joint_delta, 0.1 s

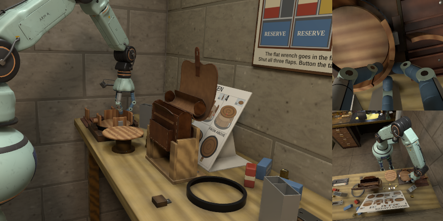R joints -21 39 90 -3 46 -13, 496 197 75, -3 0 -100, 81 59 -3, 18, tips 0 -18 147, 15 8 146, -14 9 146. Torso joints 278. Base. Camera -121 -909 377, 60 77 -23, 79 -61 4

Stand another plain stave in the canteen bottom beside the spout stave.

R498489499501512511516t500492500i507504501m493504501
